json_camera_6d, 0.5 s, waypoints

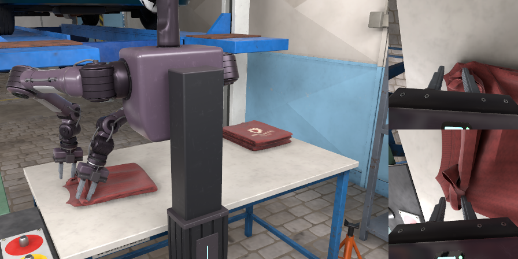R -415 250 1365, -36 93 6, 78 26 57, 32. L -539 194 1538, -17 94 31, 85 -2 53, 37. Base. Camera 681, 0 -95 -30
{"right": {"position": [-0.415, 0.250, 1.365], "rotation": [-0.518, -0.256, 0.816, 0.776, 0.261, 0.574], "gripper": 0.032}, "left": {"position": [-0.539, 0.194, 1.538], "rotation": [-0.505, -0.350, 0.789, 0.846, -0.023, 0.532], "gripper": 0.037}, "base": [0.000, 0.000, 0.000]}

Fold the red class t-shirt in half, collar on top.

{"right": {"position": [-0.401, 0.219, 1.361], "rotation": [-0.518, -0.257, 0.816, 0.781, 0.248, 0.574], "gripper": 0.039}, "left": {"position": [-0.536, 0.172, 1.528], "rotation": [-0.507, -0.352, 0.787, 0.848, -0.044, 0.527], "gripper": 0.047}, "base": [0.000, 0.000, 0.000]}
